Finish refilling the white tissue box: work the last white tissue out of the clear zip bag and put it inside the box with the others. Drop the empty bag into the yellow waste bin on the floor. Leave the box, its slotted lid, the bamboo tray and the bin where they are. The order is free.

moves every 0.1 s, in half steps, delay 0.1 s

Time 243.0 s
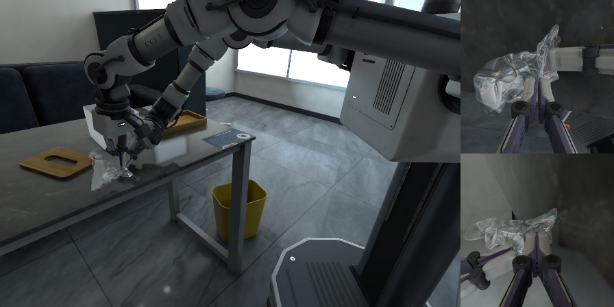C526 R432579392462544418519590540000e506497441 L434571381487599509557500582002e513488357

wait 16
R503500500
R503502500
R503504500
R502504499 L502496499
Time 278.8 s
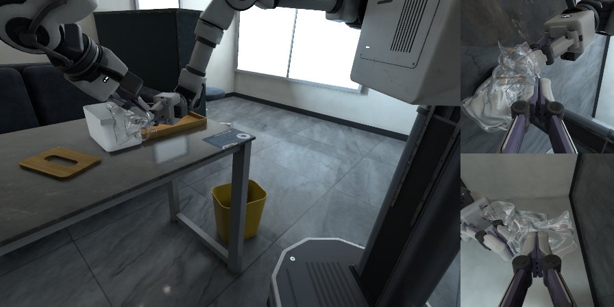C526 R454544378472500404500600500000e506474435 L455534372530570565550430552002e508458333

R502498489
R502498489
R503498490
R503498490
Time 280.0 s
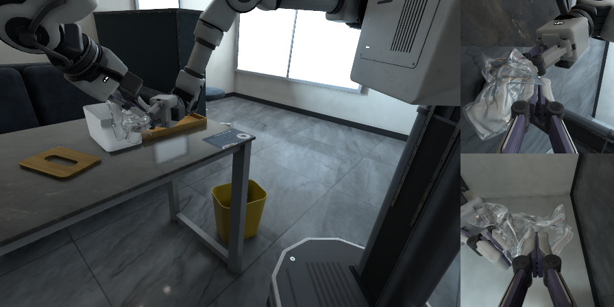C526 R453544373473500404500600500000e507475431 L455534371530570565550431552002e508458333

hold
hold
R502498503
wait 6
R503502500500500500508
R503504500500500500513
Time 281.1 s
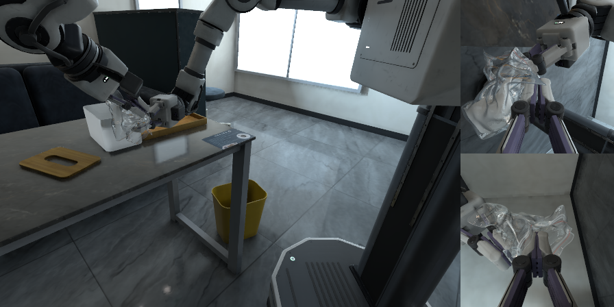C526 R453544373473500404500600500000e507475431 L455534372530570565550430552002e508458333

R502506499
R502506499500500500506
R503506500
R503504500501500502506
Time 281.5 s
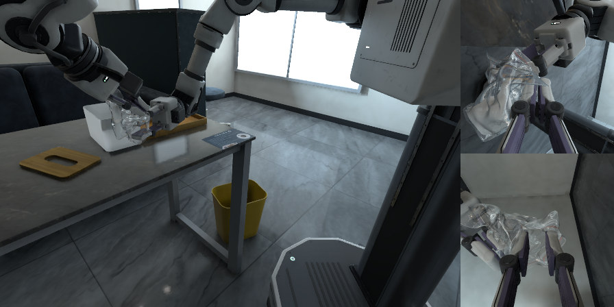C526 R453546373473500404501600500019e507477432 L455534371530570565550431552002e508458333

R503504500
R502506499500500500506
R502506499
R503506500500500500507
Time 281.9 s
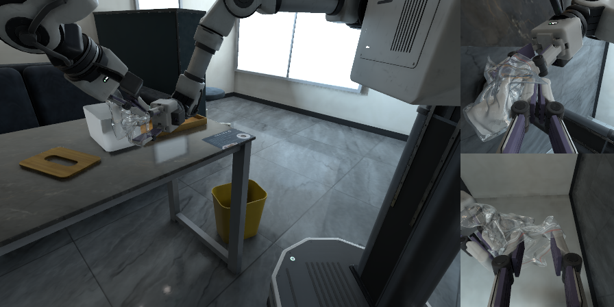C526 R453548373473500404500600500031e507478432 L455534371530570565550431552002e508458333

R503506500
R503506500
hold
hold
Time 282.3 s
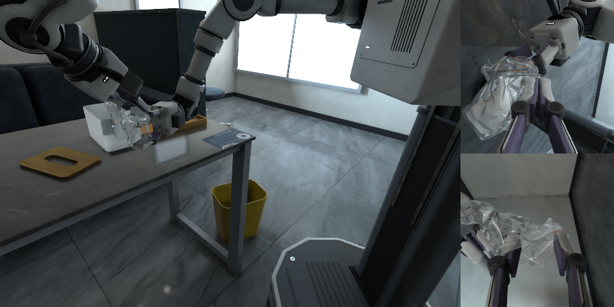C526 R453549373473500404500600500038e506480432 L455534372530570564550431552002e508458333

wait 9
R503500500500500500505
R504502502
R504504505500500500507
R504504505
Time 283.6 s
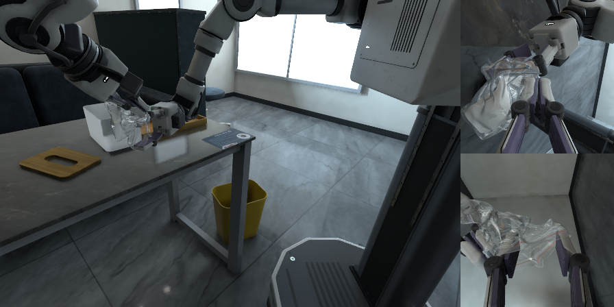C526 R453549373473500404500600500043e506480432 L455534372530570564550431552002e508458333

R503504508
R504502509
R507500512
R507500512
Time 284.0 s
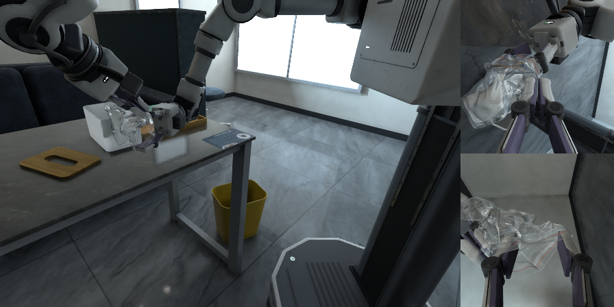C526 R454550374473500404500600500047e506481433 L455534372530570565550431552002e508458333

R505500514
hold
hold
hold
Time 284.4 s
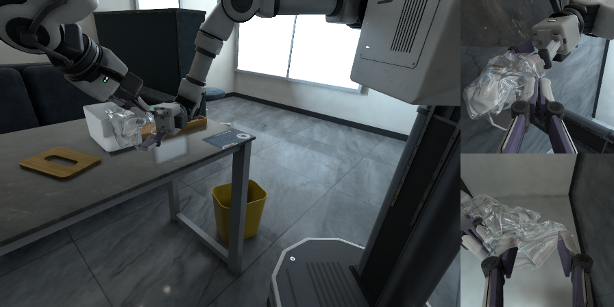C526 R454551376473500404500600500047e506481434 L455534372530570565550431552002e508458333

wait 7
R507496512
R510496527501498502497
R512494536
R511492534498500501504
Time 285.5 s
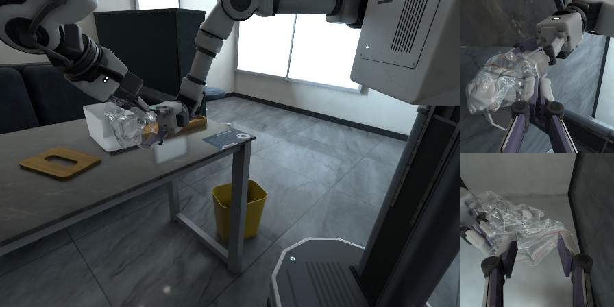C526 R456550381474501404500600501047e506479437 L455534372530570565550430552002e508458333

R512486529496502501500
R512478523492504503516
R512468519486506505500
R512460516482506506513
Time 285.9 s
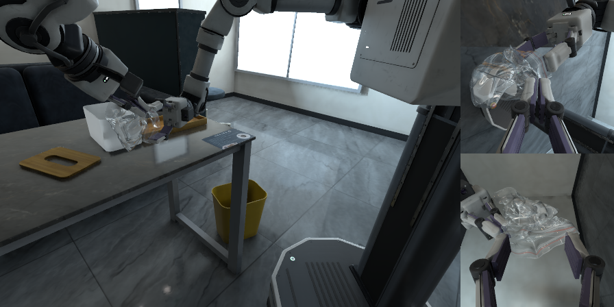C526 R457547385472497404498600497063e505477440 L455534372530570565550430552002e508458333

R511456514478508507500
R512456513479508508514
R512456513479508508500
R511456512480508507500
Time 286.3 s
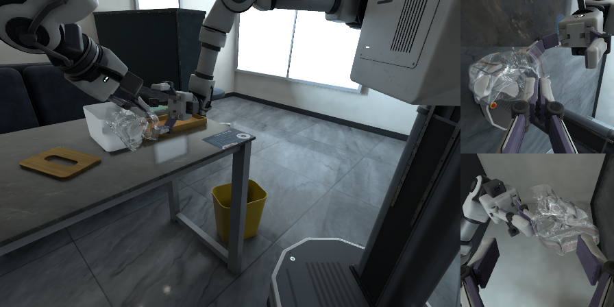C526 R459539388467482407493598484088e505475441 L455534372531570565550430552002e508458333

R509470508485504504500
hold
R501498502498500501500
hold
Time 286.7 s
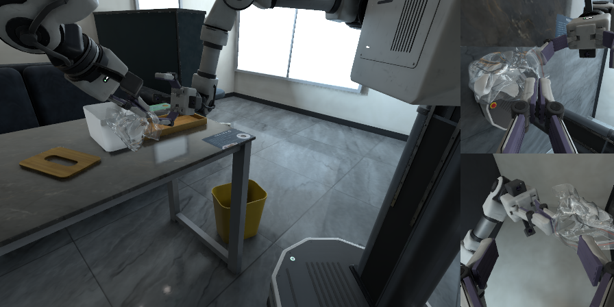C526 R460535390465474410490597476088e505474440 L455534372530570565550430552002e508458333

hold
hold
hold
hold
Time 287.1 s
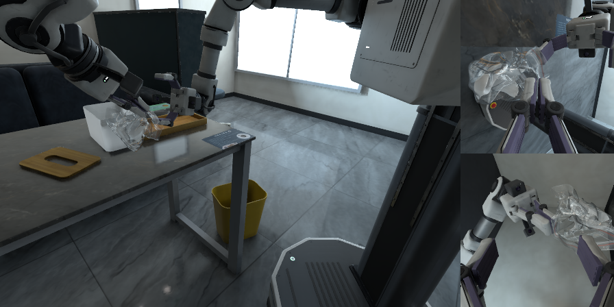C526 R460535390465474410490597476088e505474440 L455534372530570565550430552002e508458333

hold
hold
hold
hold
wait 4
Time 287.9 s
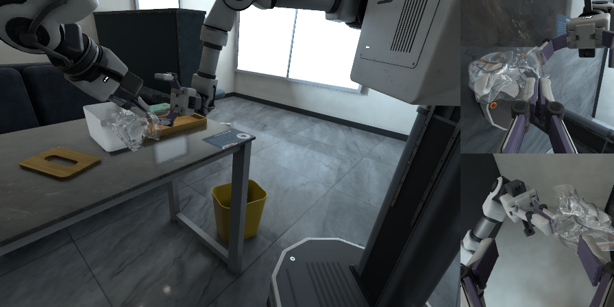C526 R460535390465474410490597476088e505474440 L455534372530570565550430552002e508458333

hold
hold
hold
hold
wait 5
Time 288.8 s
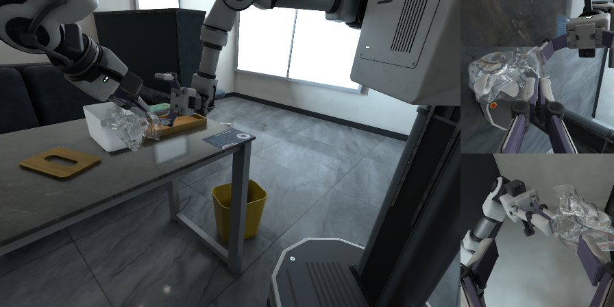C526 R460535390465474410490597476088e505474440 L455534372530570565550430552002e508458333

hold
hold
hold
hold
hold
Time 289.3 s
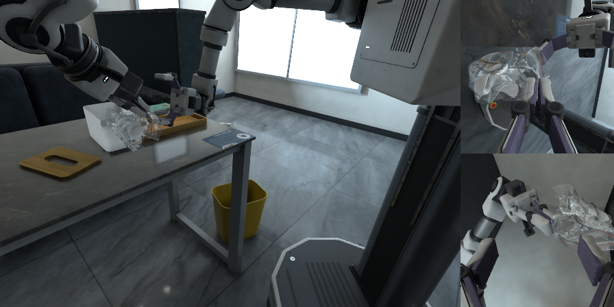C526 R460535390465474410490597476088e505474440 L455534372530570565550430552002e508458333

hold
hold
hold
hold
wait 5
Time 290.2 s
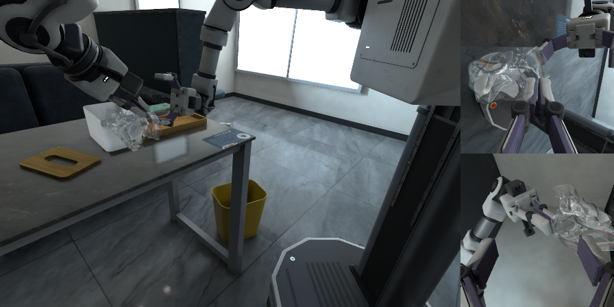C526 R460535390465474410490597476088e505474440 L455534372530570565550430552002e508458333

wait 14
R498498487500500500503
R492498476500500500506
R490498470
R491496472
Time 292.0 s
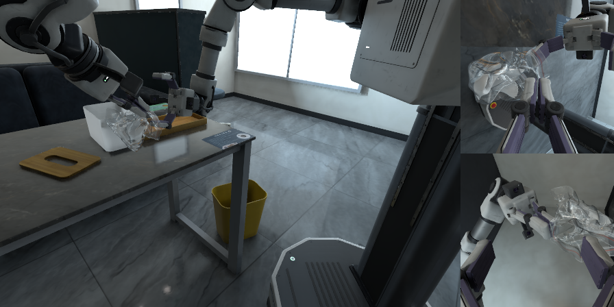C526 R458535386465474410490597476094e506475437 L455534372530570565550431552002e508458333

R492496473
R494496475
R494496479
R494496482
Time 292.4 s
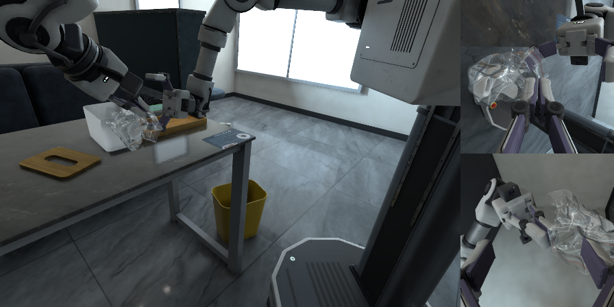C526 R457534381465474410490597476094e506475434 L455534372530570565550431552002e508458333

R496494485
R496492485
R498492487
R498492487
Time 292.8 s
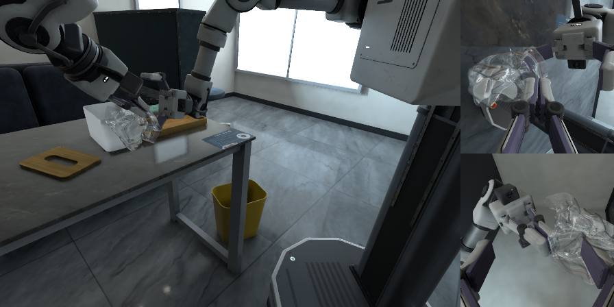C526 R455533378465474410490597476094e507475432 L455534372530570565550430552002e508458333

R498494487
R498494487
R498492487
R498492487
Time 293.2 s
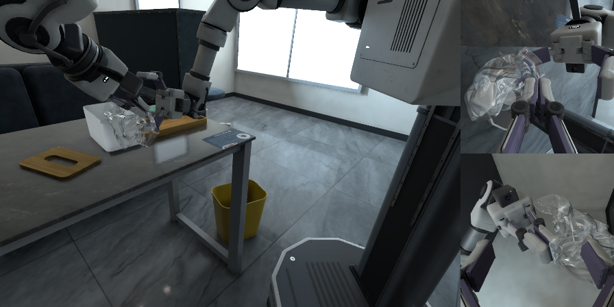C526 R454533375465475410490597476094e507475430 L455534372530570565550430552002e508458333

R496492488
R497492490
R498490491
R500492490
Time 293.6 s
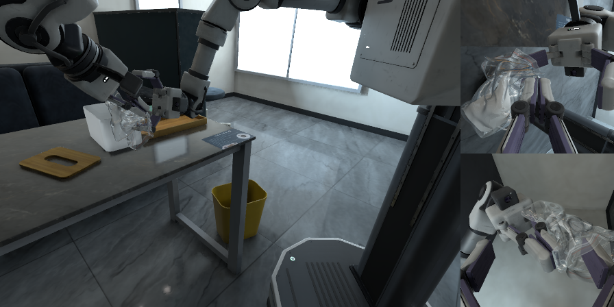C526 R453531373465474410490597476094e508474428 L455534372530570565550430552002e508458333

R499492488
R498492487
R499490488
R497492490
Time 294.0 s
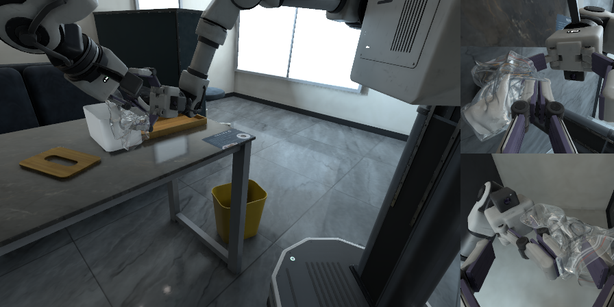C526 R452530370465475410490597477094e508474426 L455534371530570565550431552002e508458333

hold
R502496499
hold
hold
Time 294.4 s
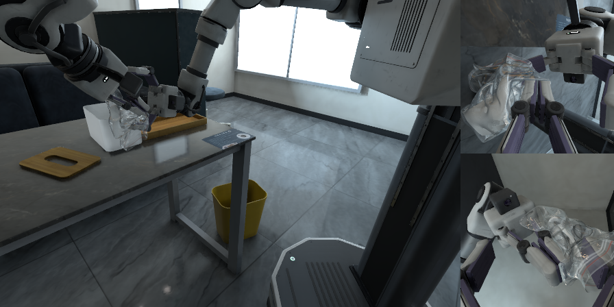C526 R452529369465475410490597477094e508473426 L455534371530570565550431552002e508458333

hold
R503498500499500498500
R497500502494496489500
R492504503490492480494
R489506506491490474500
R491508504490492473491
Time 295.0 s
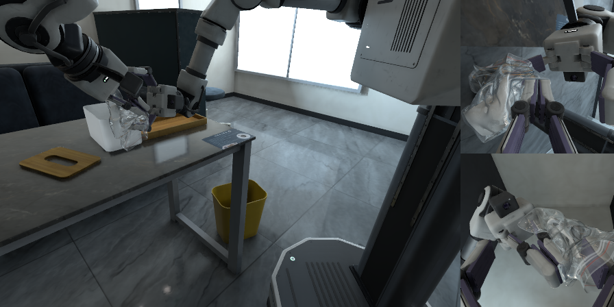C526 R451530369465474410498596473091e508475426 L455534371530570565550431552002e508458333

R492508503490492473500
R492510503490490473494
R494510505490490473500
R495512504490490473494
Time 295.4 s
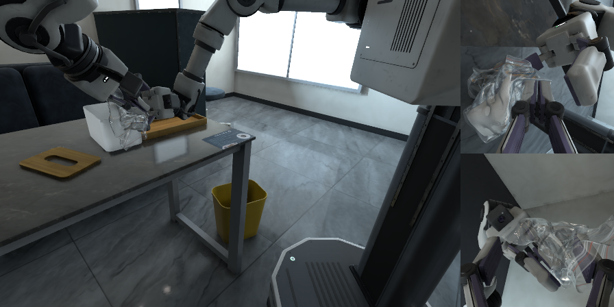C526 R448532370467474409520592466076e507479428 L455534371530570565550431552002e508458333

R497512502491490474500
R497512502492490473490
R497514502491492472490
R498514501491492472492
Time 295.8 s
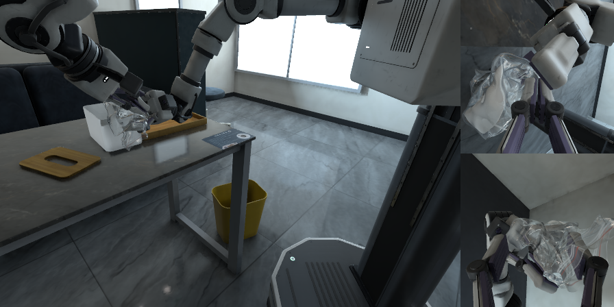C526 R447535371468475409540584463060e507483430 L455534372530570565550431552002e508458333

R503512500490490473500
R504512499491490474490
R504514499492490473491
R504514499491490472490
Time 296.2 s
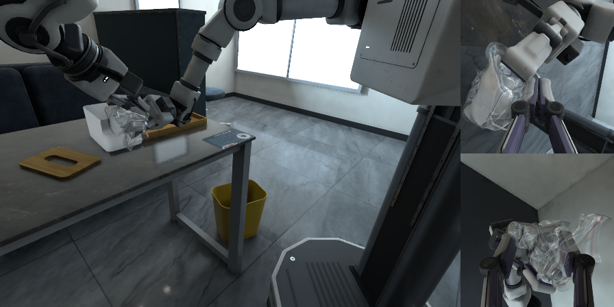C526 R447538371469474408555574461049e507486430 L455534372530570565550431552002e508458333

R506512498491492472490
R508510497492492476495
R506504498495494484500
hold
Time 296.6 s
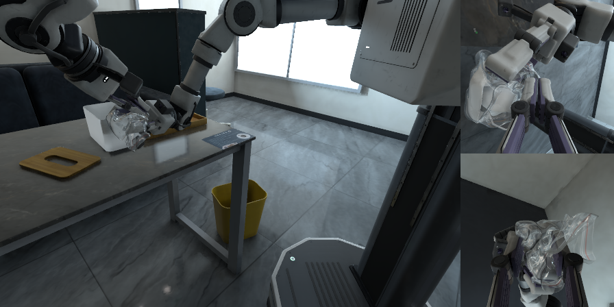C526 R448541370470475408570559461034e507489430 L455534372530570565550431552002e508458333

R503498500
hold
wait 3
R507500500498500501490
R510504497500500503490
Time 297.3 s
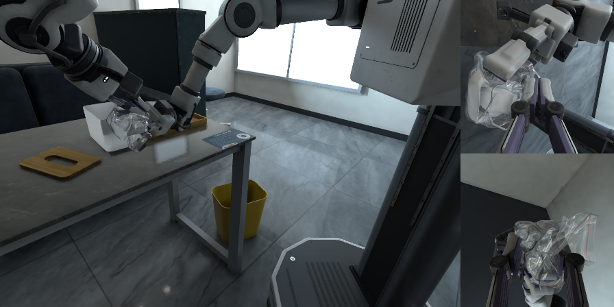C526 R448541370471475408573557462035e507489430 L455534372530570565550430552002e508458333

R514506495500500503490
R514506492500500500490
R515508494500500500490
R514508495500500500492
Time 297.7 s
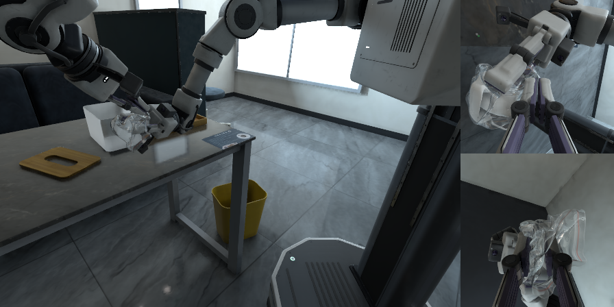C526 R450543369471474408572557461015e508490429 L455534371531570564550430552002e508458333

R509504498500500500493
hold
R503498500500500500495
hold
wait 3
